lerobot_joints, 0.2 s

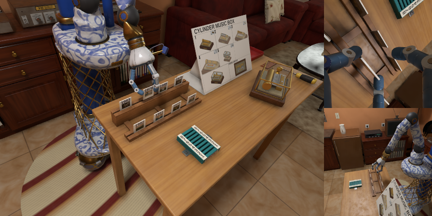R joints -21 23 -19 134 -32 -10 98, 519 24 129, 54 2 -84, 44 -86 26, 53, tips 0 -35 146, 27 16 145, -31 19 146. Torso joints 538. Base. Camera 977 -314 555, -56 49 -67, 61 79 7
{"j1.pos": -20.6, "j2.pos": 22.8, "j3.pos": -18.8, "j4.pos": 134.0, "j5.pos": -32.4, "j6.pos": -10.0, "j7.pos": 97.9, "grip.pos": 37, "thumb_x.pos": 0.0, "thumb_y.pos": -35.2, "thumb_z.pos": 146.4, "index_x.pos": 27.2, "index_y.pos": 15.8, "index_z.pos": 145.3, "middle_x.pos": -30.8, "middle_y.pos": 19.1, "middle_z.pos": 146.3, "t1.pos": 537.6, "forward.pos": 0.0, "left.pos": 0.0, "turn_left.pos": 0.0}

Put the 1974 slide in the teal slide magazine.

{"j1.pos": -9.9, "j2.pos": 25.5, "j3.pos": -7.1, "j4.pos": 125.1, "j5.pos": -37.2, "j6.pos": -4.0, "j7.pos": 101.6, "grip.pos": 27, "thumb_x.pos": 0.0, "thumb_y.pos": -31.9, "thumb_z.pos": 145.7, "index_x.pos": 27.0, "index_y.pos": 15.5, "index_z.pos": 145.2, "middle_x.pos": -27.4, "middle_y.pos": 15.2, "middle_z.pos": 145.5, "t1.pos": 537.6, "forward.pos": 0.0, "left.pos": 0.0, "turn_left.pos": 0.0}
